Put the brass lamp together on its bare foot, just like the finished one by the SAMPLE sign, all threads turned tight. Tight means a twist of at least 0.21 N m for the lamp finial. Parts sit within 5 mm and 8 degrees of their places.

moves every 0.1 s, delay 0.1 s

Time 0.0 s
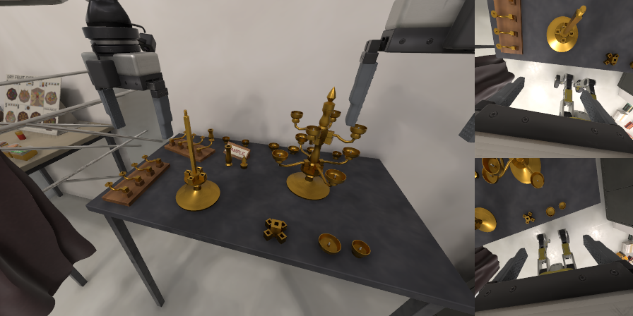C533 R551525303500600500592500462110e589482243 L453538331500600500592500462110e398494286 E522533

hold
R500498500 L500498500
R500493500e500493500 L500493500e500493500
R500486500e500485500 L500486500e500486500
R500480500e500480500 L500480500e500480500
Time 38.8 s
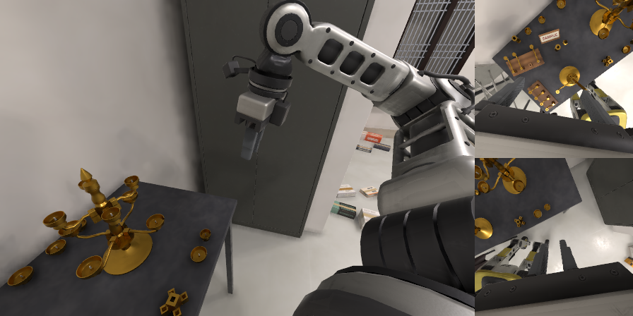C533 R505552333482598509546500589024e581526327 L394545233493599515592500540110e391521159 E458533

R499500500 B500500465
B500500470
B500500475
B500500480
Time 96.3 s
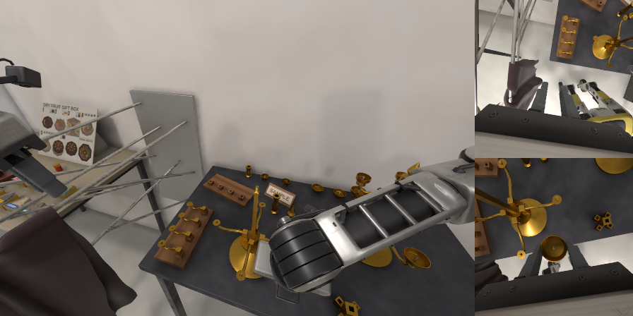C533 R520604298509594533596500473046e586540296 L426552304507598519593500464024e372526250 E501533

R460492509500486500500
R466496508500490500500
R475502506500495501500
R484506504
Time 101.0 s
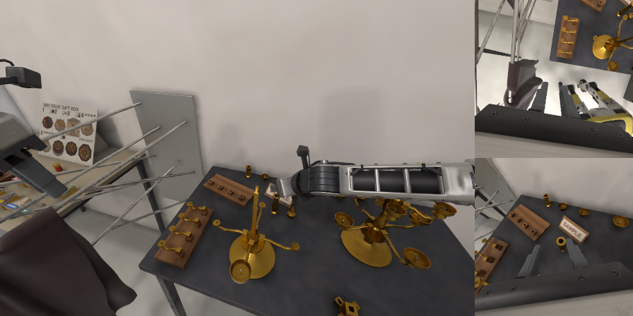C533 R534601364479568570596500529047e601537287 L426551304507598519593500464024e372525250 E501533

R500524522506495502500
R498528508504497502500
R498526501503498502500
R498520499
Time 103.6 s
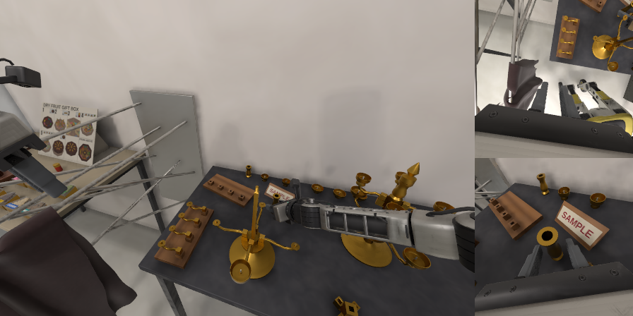C533 R534634373472561574593500535047e592563288 L426551304507598519593500464024e372526250 E501533

R500499500499500500487
hold
R500500500
hold
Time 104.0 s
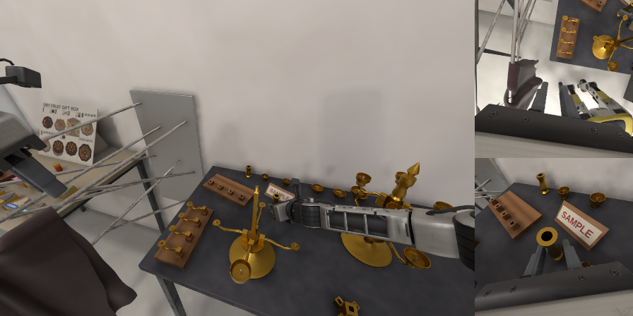C533 R534634373472562573593500535034e592562288 L426552304507598519593500464024e372526250 E501533

R500500500500500500466
hold
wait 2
R500499500
R500494500
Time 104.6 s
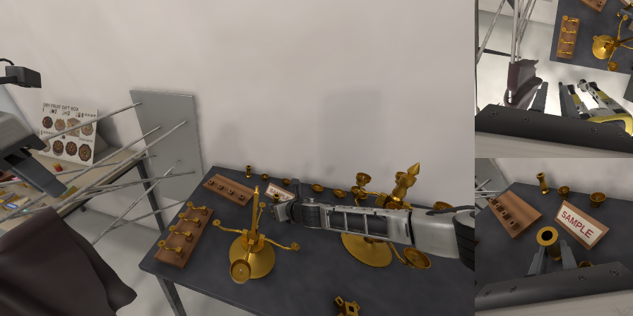C533 R534634373472562573593500535024e592563288 L426552304507598519593500464024e372526250 E501533

R500487500
R500480500
R500477500
R500485500
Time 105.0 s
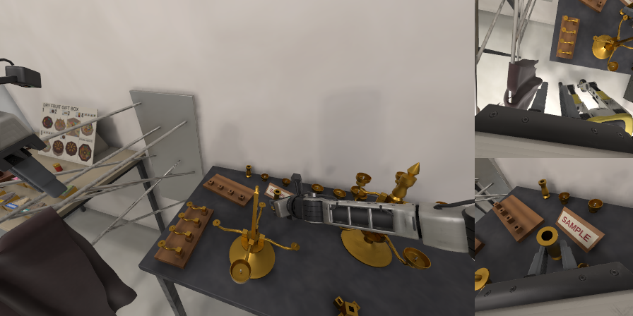C533 R534626373472562573593500535024e595557288 L426552304507598519593500464024e372526250 E501533

R500495500
hold
hold
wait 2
R502483491501499500500
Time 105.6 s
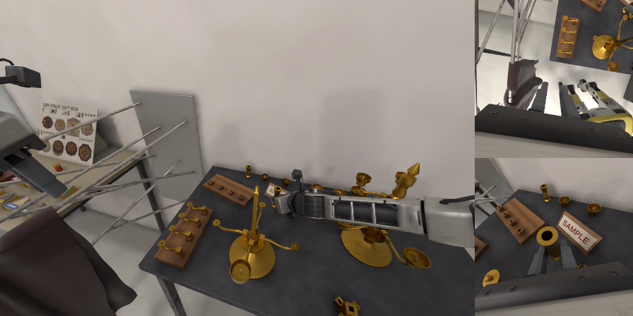C533 R534625373472562573593500535024e595557288 L426552304507598519593500464024e372526250 E501533

R505467481501496500500
R507458474500493500500
R507456469500491500500e528462482
R506454467500489500500
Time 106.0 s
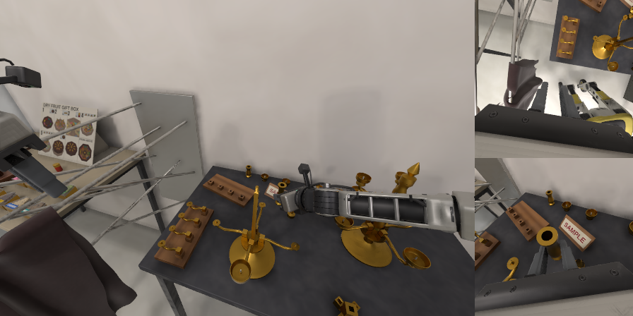C533 R536613366468562572591500541024e603549284 L426552304507598519593500464024e372526250 E501533

R504454467499488500500
R499454469499487500500
R494452471500487500500
R489451474500486500500e509468480
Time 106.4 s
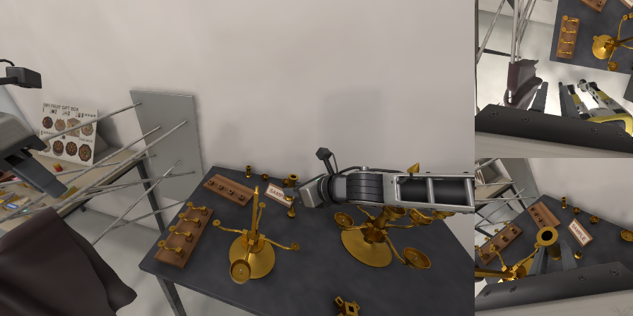C533 R537594352456562565583500556024e613531274 L426552304507598519593500464024e371526250 E501533

R483451476500486500500e506480484
R477452479500487501500e503486490
R473453481500487501500
R469457481500488500500
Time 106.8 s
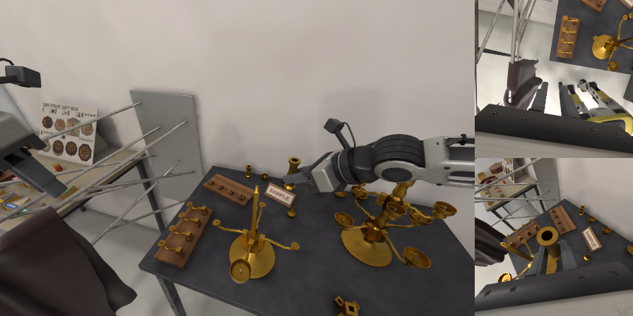C533 R530572341444562555570500571024e616521267 L426551304507598519593500464024e372526250 E501533

R466464481500490500500
R466480482500492500500
R468496485500494500500e485487514
R475507489
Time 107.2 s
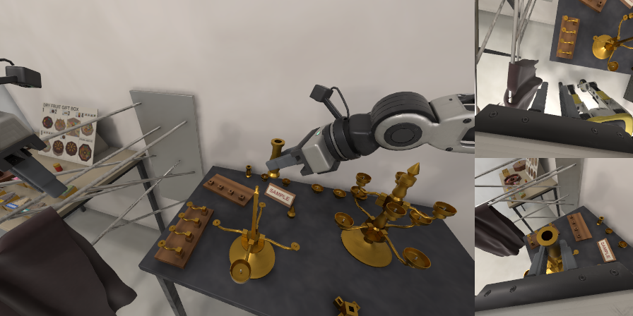C533 R516558333437562546559500581024e612514270 L426552304507598519593500464024e372526250 E501533

R484511493500499501500
R493508496
hold
hold
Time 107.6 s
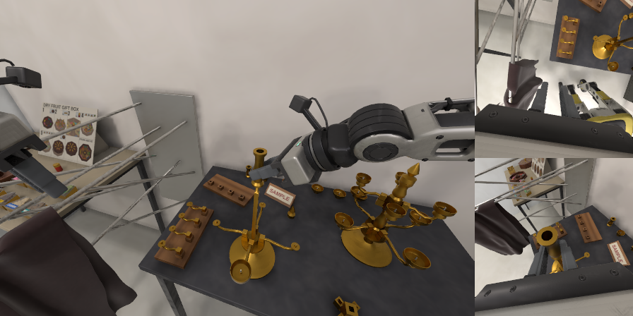C533 R508562329435562544556500583024e608512275 L426552304507598519593500464024e372526250 E501533

hold
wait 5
R500501500
R500503500
R500505500
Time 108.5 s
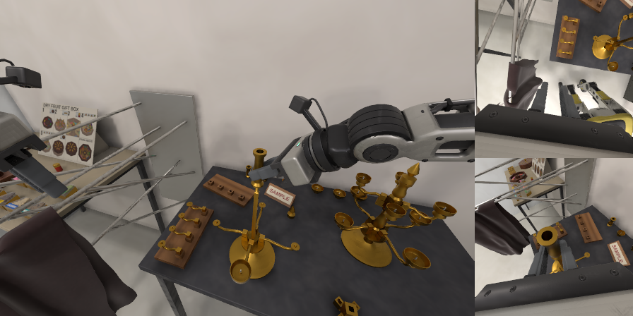C533 R508562329435562544556500583024e608512275 L426552304507598519593500464024e372526250 E501533

R500506500
R500506500
R500505499
R500505499
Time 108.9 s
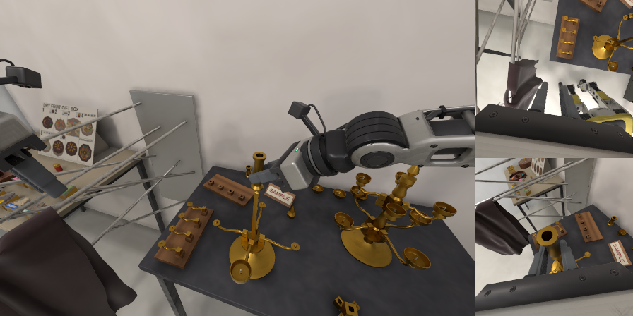C533 R508564330435562544556500583024e608514275 L426552304507598519593500464024e372526250 E501533

R501505500
R501505500
R500505500
R500506500
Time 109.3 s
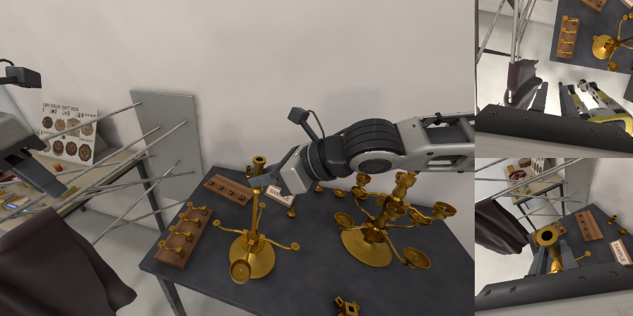C533 R508567329435562544556500583024e608515276 L426552304507598519593500464024e372526250 E501533

R500505500
R500505500
R500504500
hold
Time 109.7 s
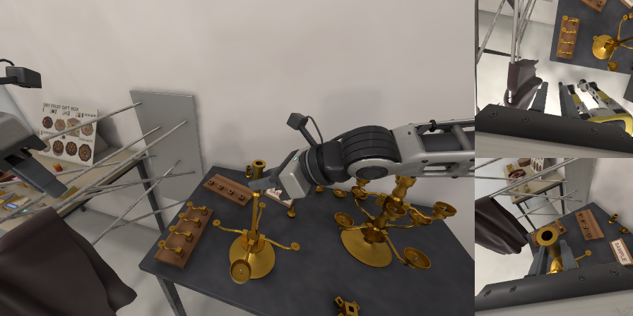C533 R508569329435562544556500583024e608517277 L426552304507598519593500464024e372526250 E501533

hold
R500501500
R500512500e498504503
R500524500
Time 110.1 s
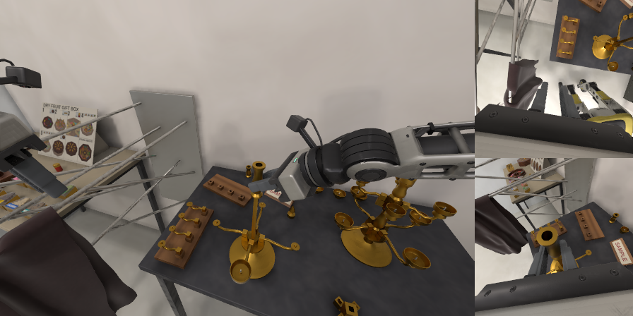C533 R508570330435562544556500583024e608518277 L426552304507598519593500464024e372526250 E501533

R500530500
R501530500
R501529500
R500530500
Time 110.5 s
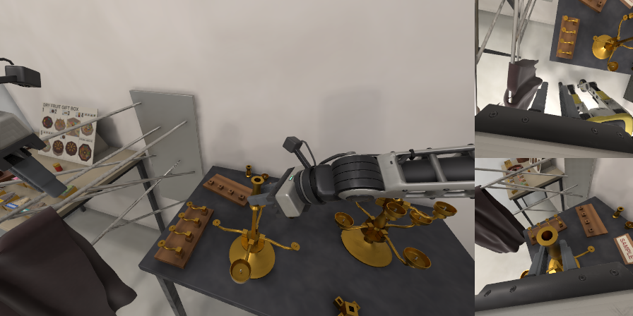C533 R508582330435562544556500583024e608525280 L426551304507598519593500464024e372526250 E501533

R500530500
R501529500
R501529500
R500530499
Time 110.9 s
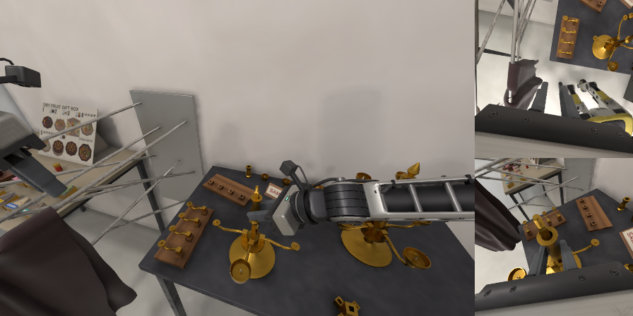C533 R509597330435562544556500583024e607539281 L426551304507598519593500464024e372526250 E501533

R500530500
R500528500
R500519500
R500509500
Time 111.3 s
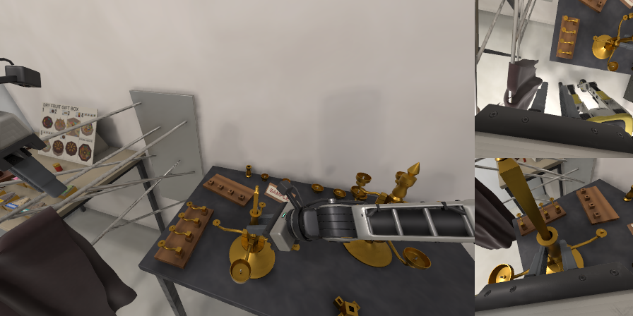C533 R509608330435562544556500583024e607547281 L426551304507598519593500464024e372526250 E501533

R500503499
R500502500
hold
hold
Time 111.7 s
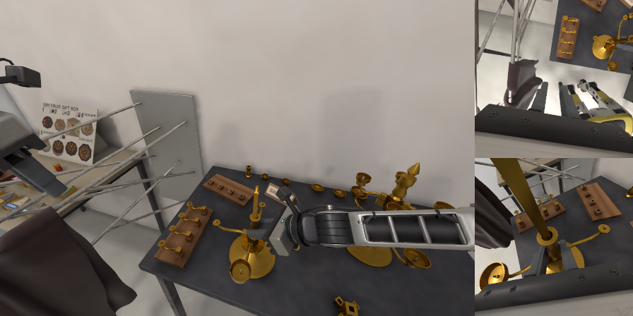C533 R508611330435562544556500583024e606549281 L426551304507598519593500464024e372526250 E501533

R500500500500500500513
hold
hold
hold
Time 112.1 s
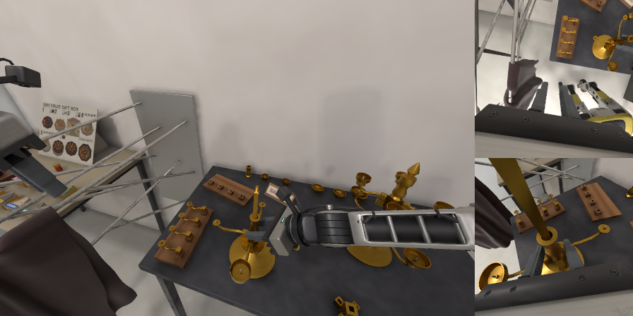C533 R509611330435562544556500583037e606549281 L426551304507598519593500464024e372526250 E501533

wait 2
R511490492e509487493
R523480484500500499500
R531476479499498497500
R535479476496496494506
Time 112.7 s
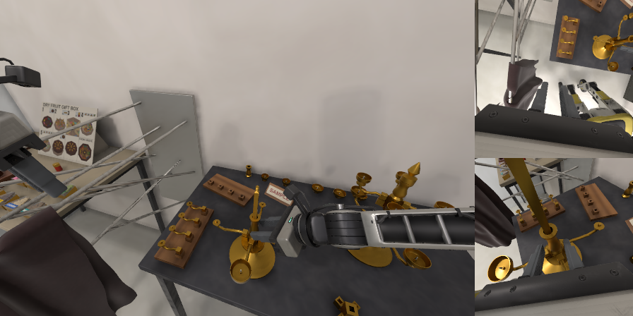C533 R513607326435562544556500583037e611544277 L426551304507598519593500464024e372526250 E501533

R538488474494495491500e515457475
R541500472493494488500e514472472
R542512471492492486500e516491470
R541520471492490485500e515508471
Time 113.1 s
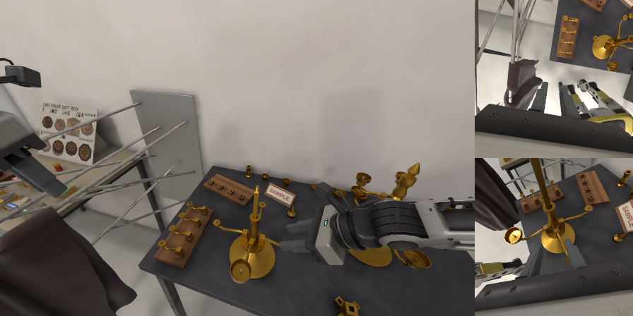C533 R530602315441573535551499586043e619528266 L426551304507598519593500464024e372526250 E501533

R540524470492490484500e514516472
R540525471492490484500e511518475
R539525474493491485500e509519477
R536525477495493487500e507517478 Le500500500
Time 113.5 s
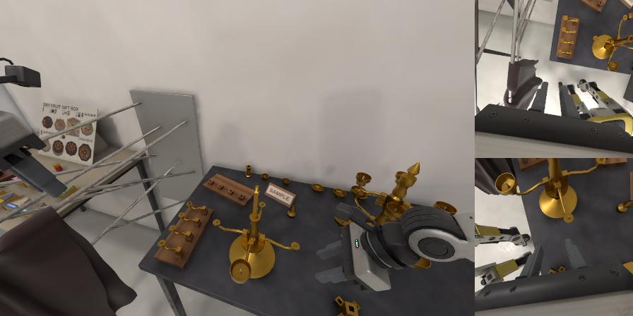C533 R549612301457589517536500593043e626535251 L426551304507598519593500464024e372526250 E501533

R531522480496495489500e505512479
R525519484497496492500e503508485
R518517489499498495500
R512514493500499498500
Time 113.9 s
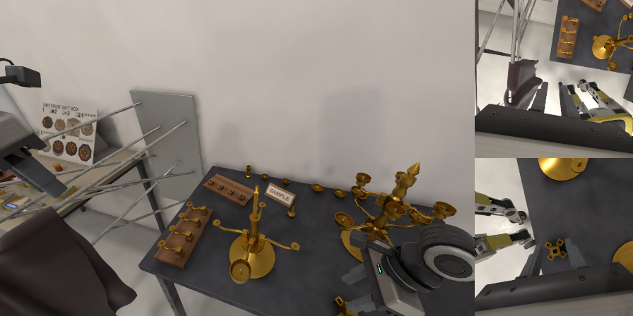C533 R561621294469594510530500596043e627539245 L426551304507598519593500464024e372526250 E501533

R506508496
hold
hold
hold
hold
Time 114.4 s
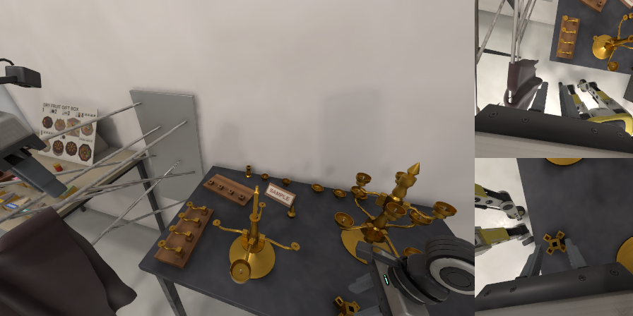C533 R564624292470595509529500596043e627540242 L426552304507598519593500464024e372526250 E501533

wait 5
R500508500
R500516500499500499500
R499520500
R500519500
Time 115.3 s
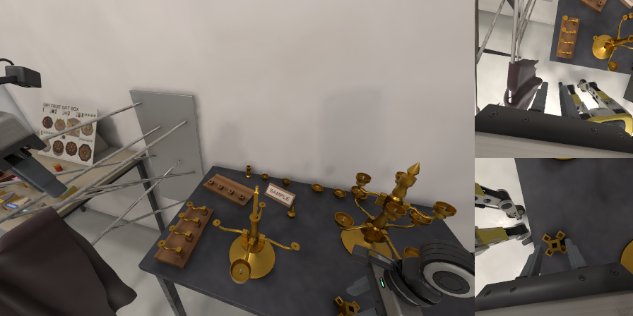C533 R564630292471595508529500596043e627541246 L426551304507598519593500464024e372526250 E501533

R500514499
R500509500
R500505500
hold
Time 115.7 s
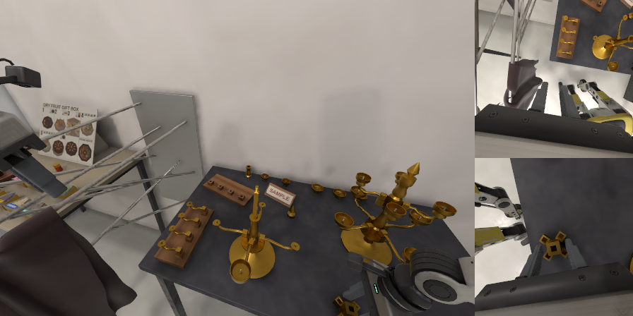C533 R564634292471595508529500596043e626542248 L426551304507598519593500464024e372526250 E501533

R500501500
R500501500500500500487
R500500500
hold
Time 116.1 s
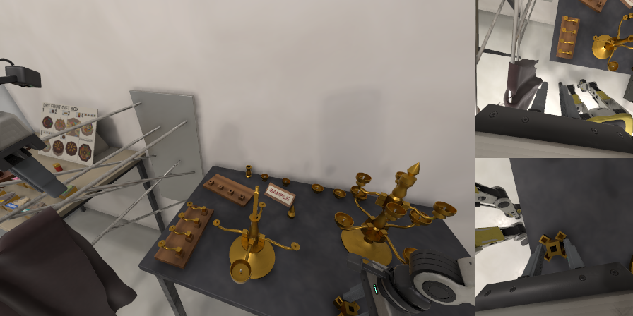C533 R564635292471595508529500596030e626542249 L426551304507598519593500464024e372526250 E501533

hold
R500500500500500500469
hold
hold
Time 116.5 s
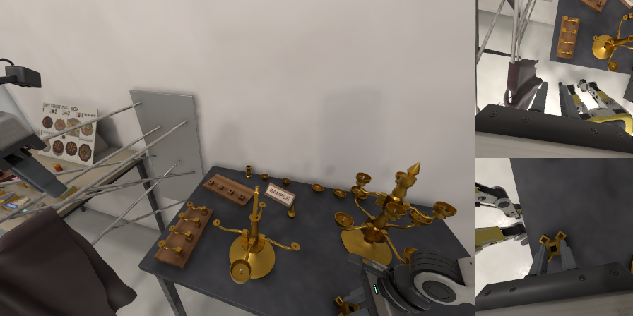C533 R564635292471595508529500596023e626542249 L426552304507598519593500464024e372526250 E501533

hold
R500499500
R500494500
R500488500
R500480500
R499476500
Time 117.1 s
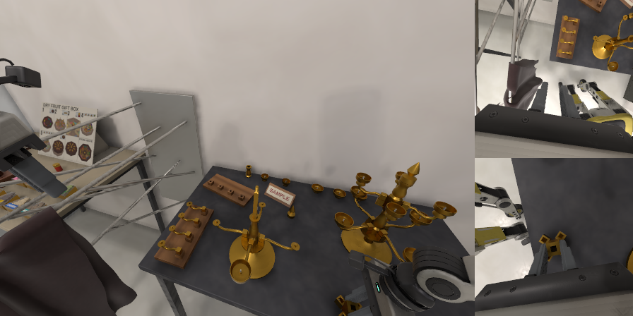C533 R564630291471595508529500596023e627541246 L426551304507598519593500464024e372526250 E501533

R500484500
R500494501
R500499500
hold
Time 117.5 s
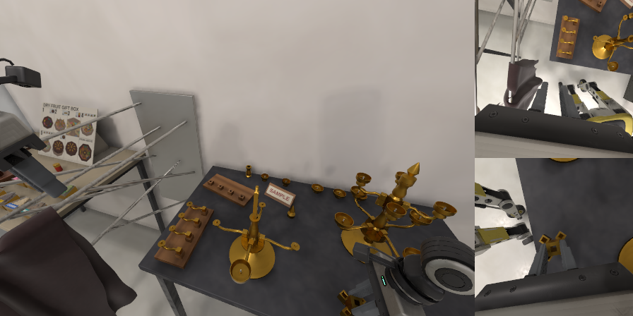C533 R564626292471595508529500596023e627540244 L426551304507598519593500464024e372526250 E501533

R499497500
R493484505
R486470511
R479462516
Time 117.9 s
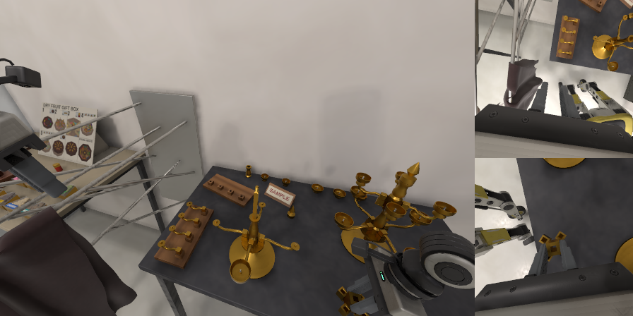C533 R561619294471595508529500596023e627539245 L426551304507598519593500464024e371526250 E501533

R476459519500501500500
R474458520
R474459520
R474459520
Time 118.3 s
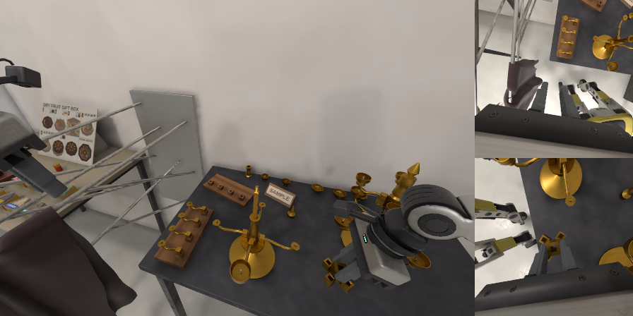C533 R551604301471595508529500596023e625536253 L426551304507598519593500464024e372526250 E501533

R474459520500501500500
R474459520
R474459520500501500500e482479527
R474458520e479477526
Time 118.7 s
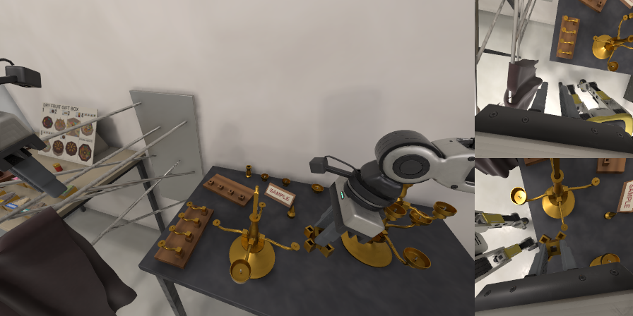C533 R539584311472596508531501595023e616527270 L426551304507598519593500464024e372526250 E501533

R474458520501501500500e478479524
R473460520e475479523
R472461520500501500500e473479522
R469465520e470480522
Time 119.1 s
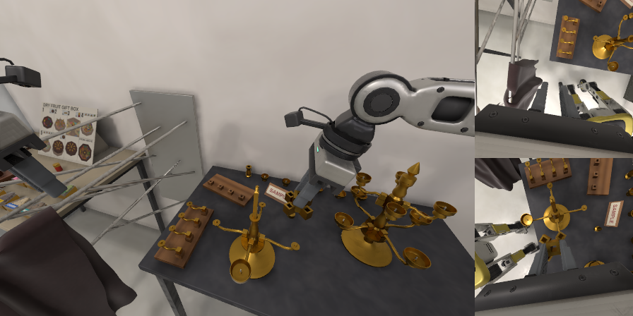C533 R528568319472596509532500595023e608520278 L426551304507598519593500464024e372525250 E501533

R467472520e469483521
R468487517e471490519
R471501513e475497516
R478509508
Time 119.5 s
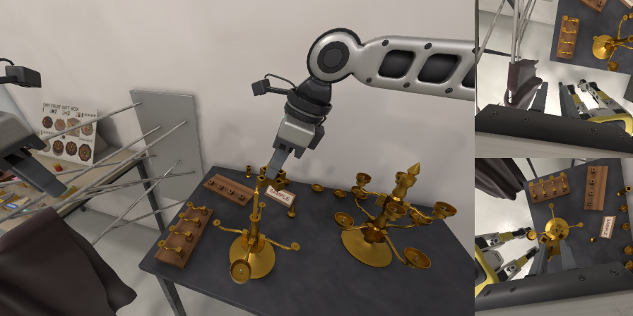C533 R513560327472596509532501595023e592513289 L426551304507598519593500464024e372526250 E501533

R486511505
R494507503
hold
R500499499500501500500
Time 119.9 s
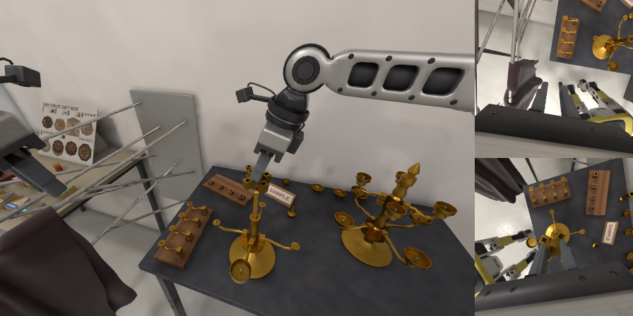C533 R509563329472596509532500595023e589514291 L426551304507598519593500464024e372526250 E501533

R500499499
hold
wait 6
R501501500500500501500
R501503500
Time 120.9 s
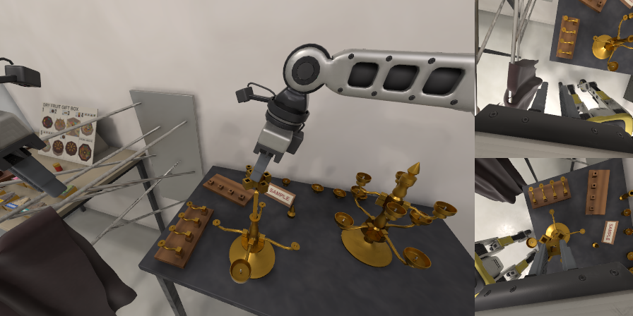C533 R509563329472596509533501594023e589514291 L426551304507598519593500464024e372526250 E501533

R501505500
R501505500
R501505500501500500500
R500505500
